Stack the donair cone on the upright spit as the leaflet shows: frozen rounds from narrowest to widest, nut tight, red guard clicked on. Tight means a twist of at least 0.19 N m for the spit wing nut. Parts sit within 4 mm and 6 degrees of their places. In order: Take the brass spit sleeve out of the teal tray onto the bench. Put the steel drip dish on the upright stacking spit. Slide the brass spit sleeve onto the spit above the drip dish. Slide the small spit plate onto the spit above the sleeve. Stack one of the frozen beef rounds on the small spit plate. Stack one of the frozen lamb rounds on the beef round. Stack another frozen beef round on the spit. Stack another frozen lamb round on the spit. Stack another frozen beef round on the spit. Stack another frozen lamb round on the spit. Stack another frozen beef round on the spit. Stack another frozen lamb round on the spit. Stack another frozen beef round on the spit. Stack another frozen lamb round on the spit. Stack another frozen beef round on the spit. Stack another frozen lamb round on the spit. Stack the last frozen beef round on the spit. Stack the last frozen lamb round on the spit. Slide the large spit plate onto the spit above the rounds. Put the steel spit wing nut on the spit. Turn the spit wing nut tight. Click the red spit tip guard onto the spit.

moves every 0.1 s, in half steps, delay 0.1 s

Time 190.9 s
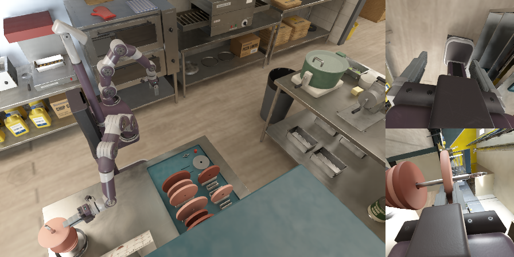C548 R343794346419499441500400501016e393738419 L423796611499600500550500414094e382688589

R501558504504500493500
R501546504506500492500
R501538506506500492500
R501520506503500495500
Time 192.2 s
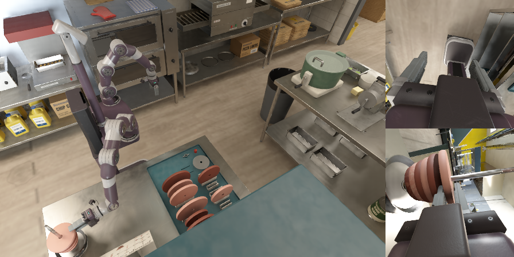C548 R343806347419508441493400496022e393744418 L423796611499600500550500414094e382688589

R534494526
R544486534
R549480537
R544476534
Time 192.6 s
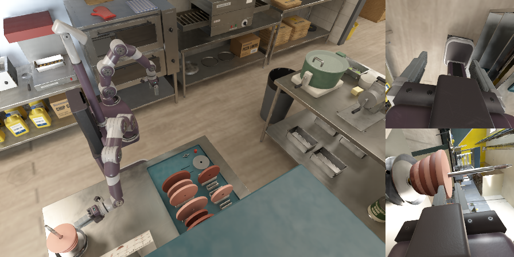C548 R351805352420508441493400496022e397741419 L423796611499600500550500414094e382688589

R534474528
R519484516
hold
R499498502
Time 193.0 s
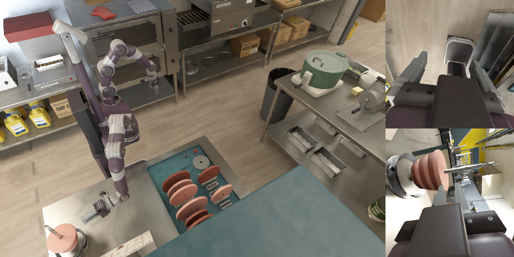C548 R357801357419508441493400496022e402736421 L423796612499600500550500414094e382688588

hold
hold
B503501499
B509503497
B516506494
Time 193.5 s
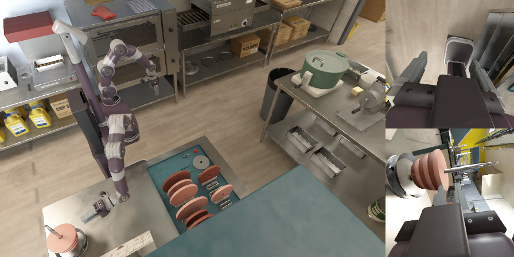C548 R357801357419508442493400496022e403736422 L423796612499600500550500414094e382688589

B522508492
B528510490
B534511487
B539513485
